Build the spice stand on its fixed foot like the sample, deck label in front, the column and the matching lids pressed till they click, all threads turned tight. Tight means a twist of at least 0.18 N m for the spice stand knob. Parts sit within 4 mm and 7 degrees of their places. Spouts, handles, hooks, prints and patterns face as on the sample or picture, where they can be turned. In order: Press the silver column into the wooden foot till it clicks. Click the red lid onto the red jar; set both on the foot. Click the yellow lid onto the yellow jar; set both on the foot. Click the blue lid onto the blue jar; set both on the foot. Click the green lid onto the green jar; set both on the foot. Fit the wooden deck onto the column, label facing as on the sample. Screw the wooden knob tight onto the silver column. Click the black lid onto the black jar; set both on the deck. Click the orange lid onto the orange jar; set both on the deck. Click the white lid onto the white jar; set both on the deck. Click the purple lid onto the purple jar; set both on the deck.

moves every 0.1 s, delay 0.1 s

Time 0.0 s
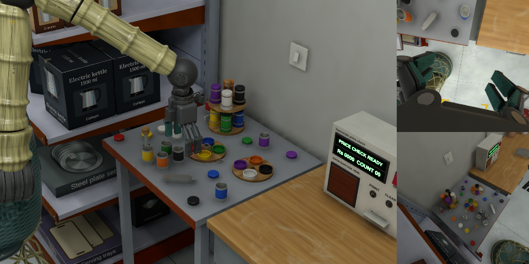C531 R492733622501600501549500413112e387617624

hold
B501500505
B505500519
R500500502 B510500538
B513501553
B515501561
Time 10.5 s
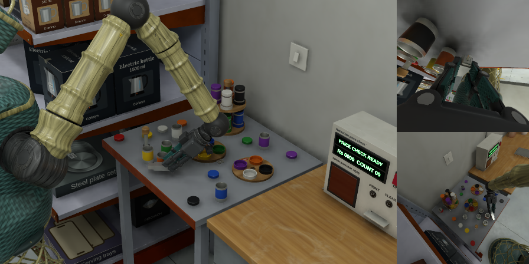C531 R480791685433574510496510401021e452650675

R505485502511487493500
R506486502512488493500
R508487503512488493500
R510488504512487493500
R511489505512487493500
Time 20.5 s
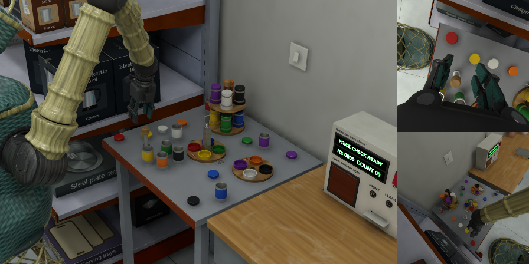C531 R450773738487597519581500559051e441629647

Re531512485
R499499501500499500500e531513485
R495502502499499499504e526514491
R478509507496500497500e500505517
R459518513493500495500e468497545
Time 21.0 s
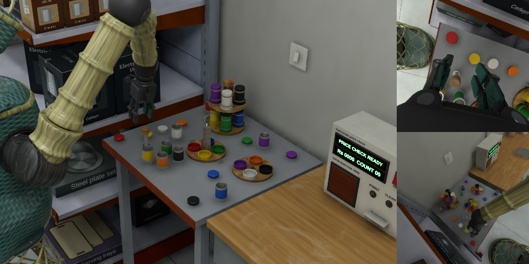C531 R450773738487597518580499560051e457635640

R451525517491500493500e450496560
R456530515491500493500
R471533509493500495500
R483531505495500496500
R491524502496501498500
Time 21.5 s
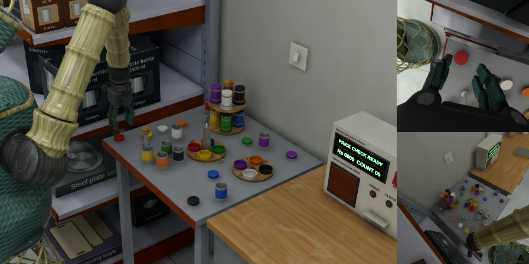C531 R429787745498600504580499560055e436636667

R495515501498500499500
R499509500
R501505499
R500502500
hold
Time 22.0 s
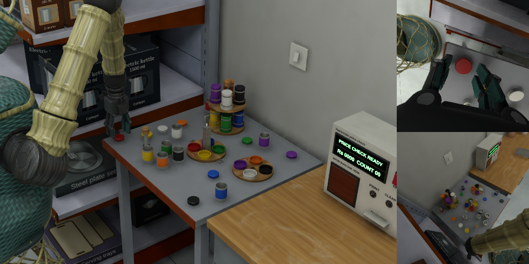C531 R427795746500600500580500560055e432640676

hold
hold
hold
R500504501500501500500
R501509501
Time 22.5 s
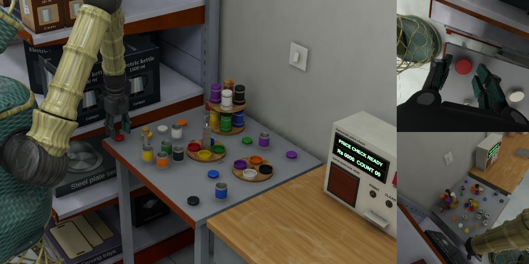C531 R427795746500600501580500560055e432640676

R501512501
R500511501
R499508500
R499504500
hold
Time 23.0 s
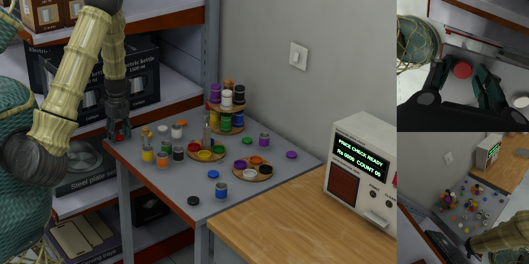C531 R427800746500600500581500559055e432643680

R500500500
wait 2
R500500500500500500460
R500500500500500500460
R500500500500500500460
R500500500500500500461
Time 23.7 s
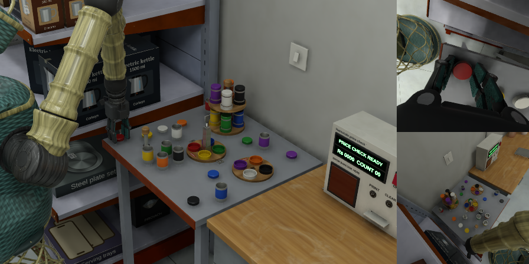C531 R427801746500600500581500559038e431643680

hold
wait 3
R499493500
R501486501
R512483507500499500500
R524485515500497500500
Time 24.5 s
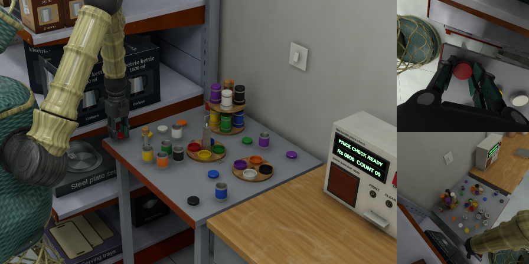C531 R427798747500600501581500559038e431641678

R535488523500495500500
R541490527500494500500
R543490528500494500500
R544492528500494500500
R544492529501494499500
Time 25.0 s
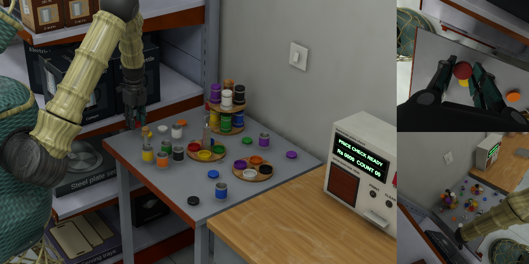C531 R445791758499600500575501566038e446647675

R544492529501494499500
R544492529500494499500
R544493528500494500500
R544493528501494500500
R543492528501494499500
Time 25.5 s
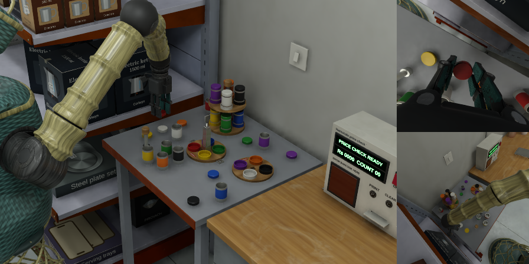C531 R469787774499600500567501574038e459658678

R543492529501494499500
R543492529500494500500
R544493529500494500500
R544493529501494499500
R543493529501493499500
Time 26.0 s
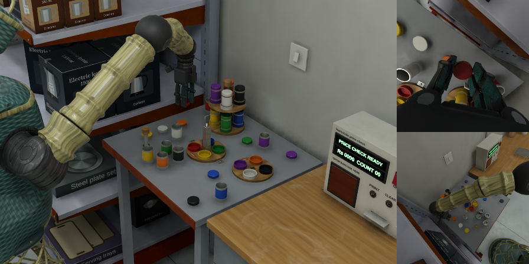C531 R493783789499600500559501581038e469673684

R541494528501494499500
R536497524501495499500
R528499519501496499500
R517500513
R510502508500499500500
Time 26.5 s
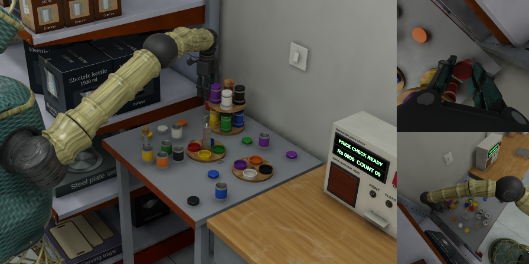C531 R513781802499600500550500587038e472691693

R505503504500499500500
R503503502
hold
hold
hold
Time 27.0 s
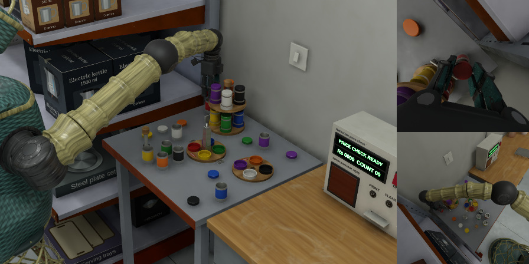C531 R517782804499600500549500587038e472696696

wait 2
R499503500
R499508499e504504499
R500510499e504505499
R500509500e502505500
R500508500
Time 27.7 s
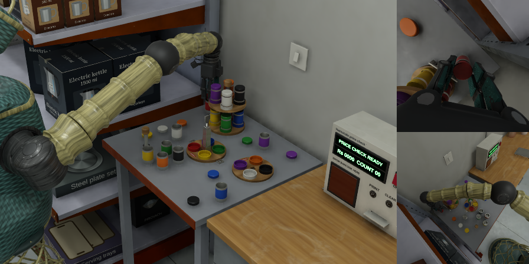C531 R517785804499600500549500587038e473698696

R499509500
R500509500
R500510500
R500513500
hold
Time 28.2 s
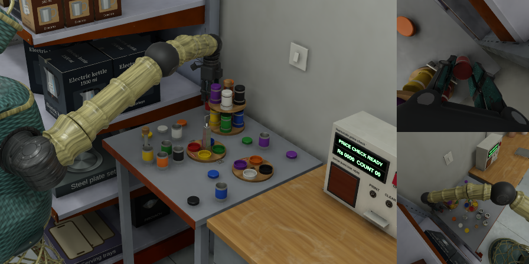C531 R517787804500600501549499587038e473699696

R500507500
R500499500
R500488500
R500479500
R499482500
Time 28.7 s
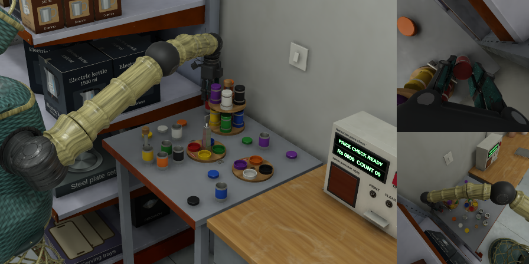C531 R517785804499600500549500587038e473698696

hold
R500501500
hold
hold
hold
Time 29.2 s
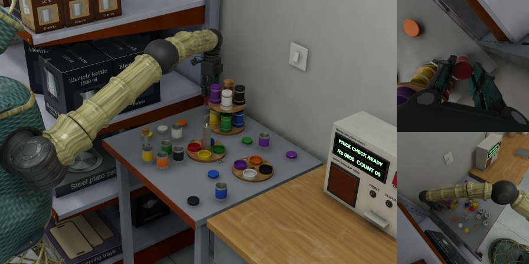C531 R517782804499600500549500587038e472696696

hold
R500499500
hold
hold
R499500500
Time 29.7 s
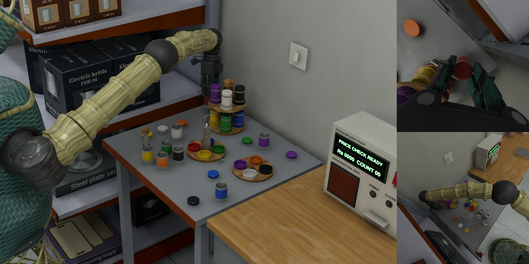C531 R517781804499600500549500587038e472696695

hold
R498497498
R496491495
R490484487500499500500
R481478475500498500500
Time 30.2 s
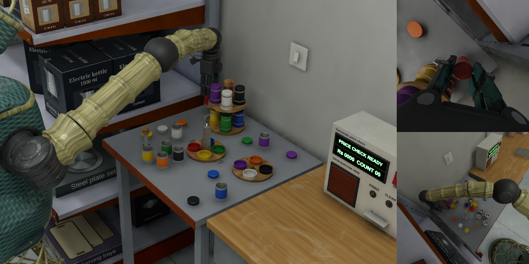C531 R515779802499600500549500587038e472694694

R475476464500497500500
R474476457500497500500e504451457
R477482453500496501500
R483490449499496501500
R488496445499496501500
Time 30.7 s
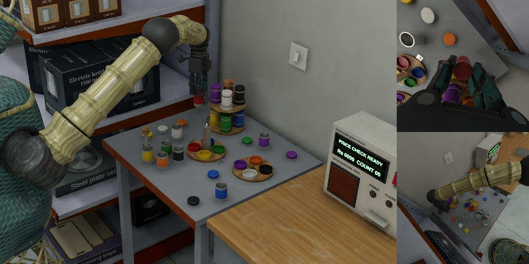C531 R503769781500600501543499590038e474670675

R492500444499497500500
R495504444499497500500
R497507444499496501500
R499508444499496501500
R500509444499497500500e509490455
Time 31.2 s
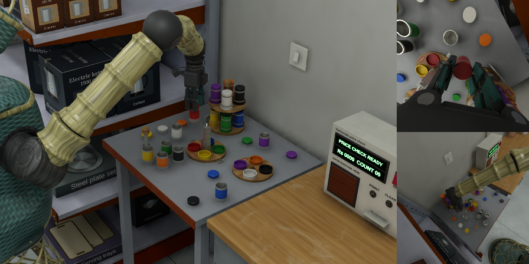C531 R500771752500600501537499593038e477656651

R500510449499497500500e508493459
R500510457500497500500
R500509467
R499508478499499500500
R499506489
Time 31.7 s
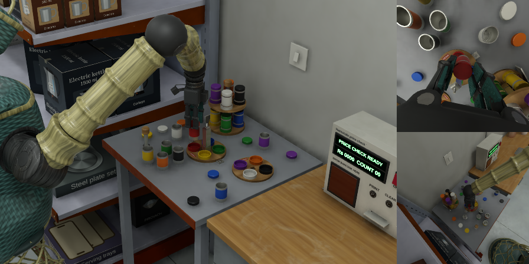C531 R500776729500600501533499594038e481652631

R500504496
R500503498
hold
hold
hold
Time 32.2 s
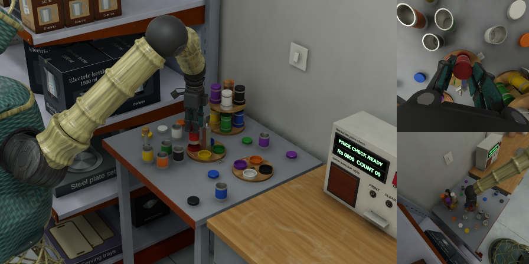C531 R500778726500600501533500594038e481652629

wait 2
R500505501
R500511501
R500515500
R499514500
R499510500
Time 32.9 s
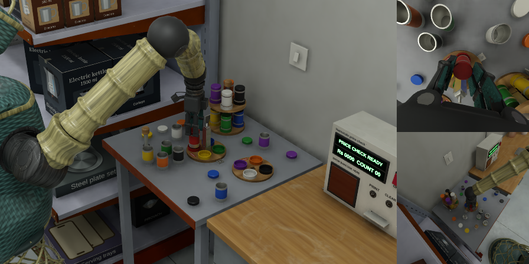C531 R500783727500600500533500594038e482654631

R499506500500499500510
R499503500500499500509
hold
hold
hold
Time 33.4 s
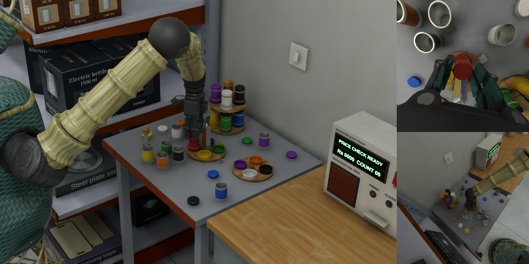C531 R500785727500600500532500595047e483655632

hold
R500492500
R499483501500501500500
R491474505500506500500
R481470510500511500500
R468473517500515500500
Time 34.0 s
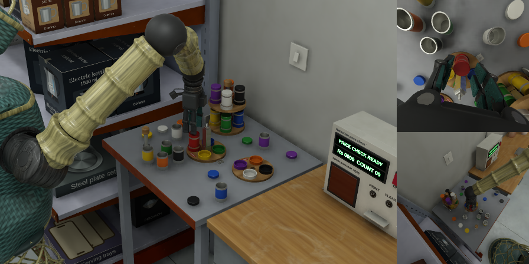C531 R498777728500600501538499593047e480652631

R458482523500518500503e470479522
R453493526499519500500e469483531
R451504526499519500506
R453514525500519500500
R456522523500519500500
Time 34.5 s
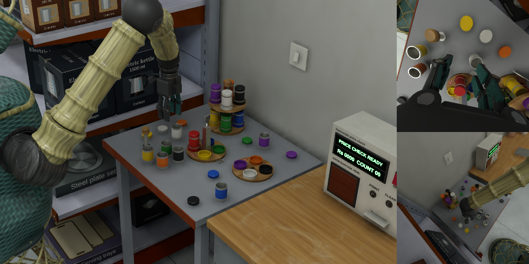C531 R475773740500600500566500575053e464642644

R460530522500519500500
R464534520501518500500
R472533515501515500500
R481530510500512500500
R489523505500509501500
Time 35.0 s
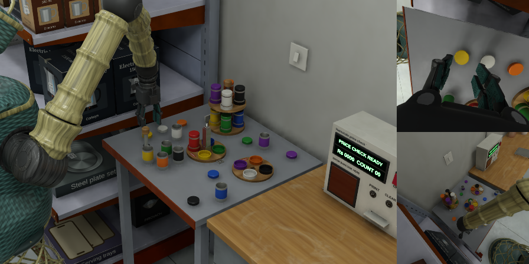C531 R456788751501600500586499550053e447642667

R495517502501505501500
R498509501501502500500
R499504500
hold
R500501500
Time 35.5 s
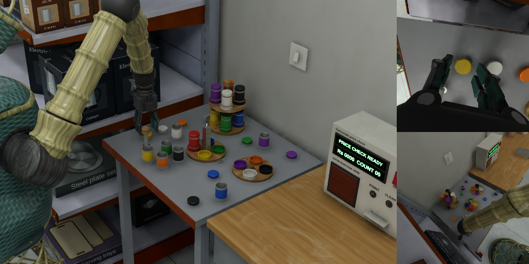C531 R454795752500600500590499544053e445646675

hold
hold
hold
R500505500
R501510500
R501513500
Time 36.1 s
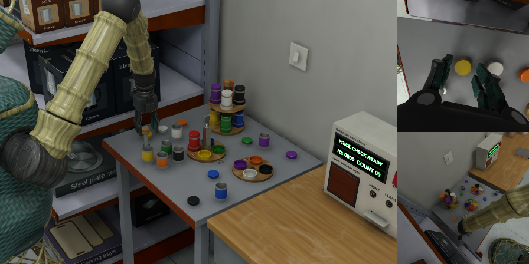C531 R454797752500600501590499544053e445646675

R500512500
R500508500
R500504500
hold
hold
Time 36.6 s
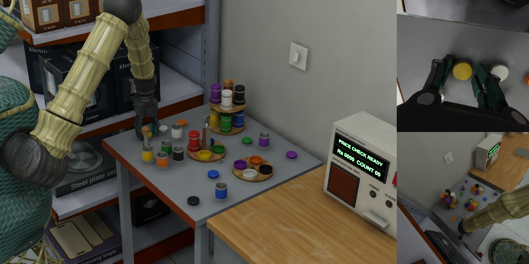C531 R454801752500600500590499544053e446649678

hold
R500499500500500500460
R500500500500500500460
R500500500500500500460
R499500500500500500462
hold
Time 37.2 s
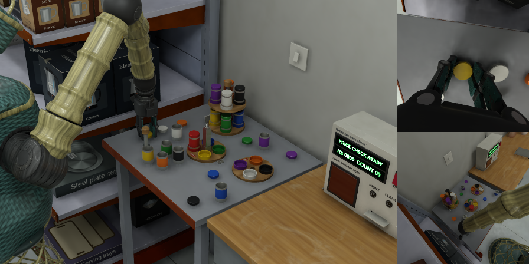C531 R454801752500600501590499544037e446649678

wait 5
R501501500
hold
hold
R500501500
hold
R500500500
R500494500
R500485500
R500470498
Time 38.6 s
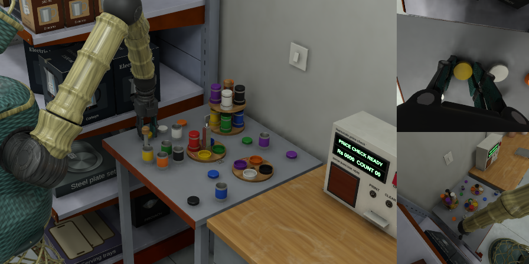C531 R454800752500600500590500544037e446648678

R500458495
R500452489
R501451482
R503458471
R504467460
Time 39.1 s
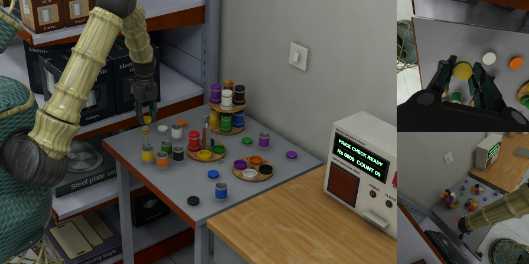C531 R454779747501600501590499544037e443637662

R505481453
R505493449
R504508449
R504518452
R504523460
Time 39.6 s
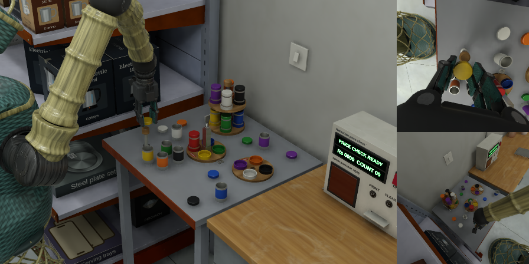C531 R457771723500600501590499544037e443627639

R503521470
R501517481
R500512489
R500508495
R500504498
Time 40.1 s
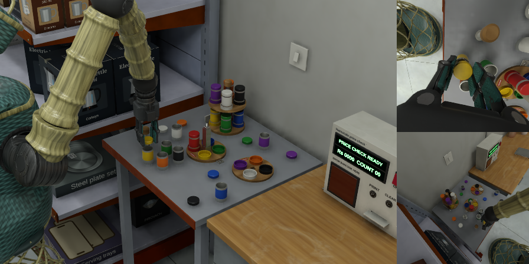C531 R458781708500600501590500544037e445628637

R500502500
hold
hold
hold
hold
R499503500
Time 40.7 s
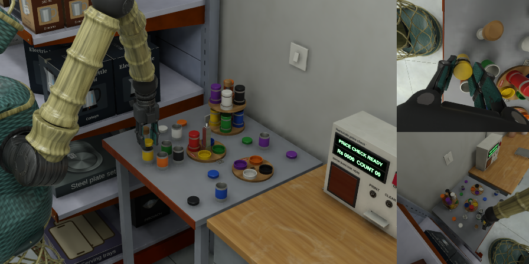C531 R458783708500600501590499544037e445628638

R499507500
R499509500
R499509500
R499509500
R500509501
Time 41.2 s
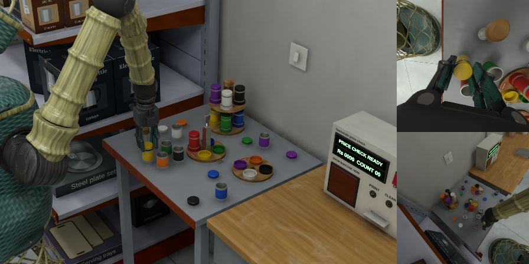C531 R458787708500600500590500544037e445629641

R500509501
R500511500
R500513500
hold
R500507500
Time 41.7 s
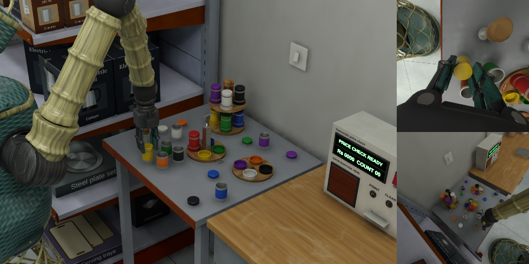C531 R458788708501600501590499544038e446630643

R500499500e504501495
R500489500e502497487
R499480500e498493482
R499483500e497494487
Re499498496
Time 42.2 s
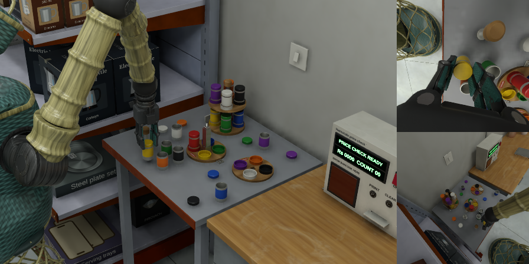C531 R458783708500600501590499544037e446629638

hold
hold
hold
R499491500
R502483500
